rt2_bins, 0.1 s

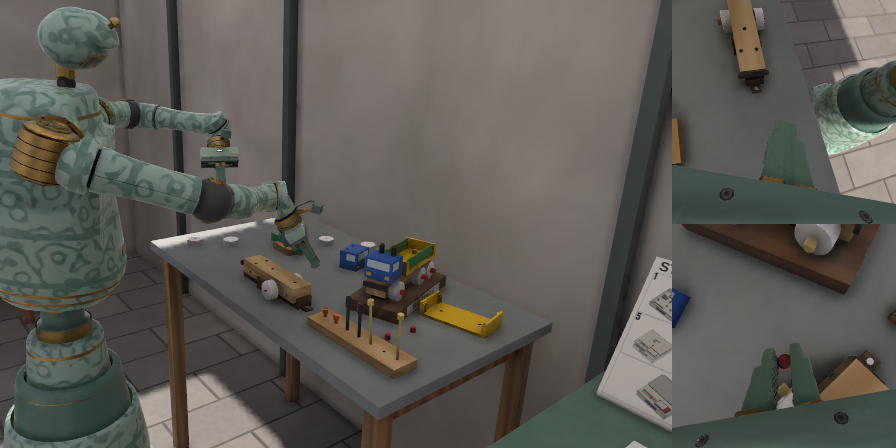R 624 11 91, 51 -7 -86, -15 -99 -1, 13. L 401 314 225, 1 -64 -77, -100 -1 -1, 0. Base. Camera 313 -1375 658, 24 92 -31, 97 -24 4

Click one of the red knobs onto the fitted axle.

0 122 126 129 130 138 106 254 135 119 124 130 128 131 255 128 128 128
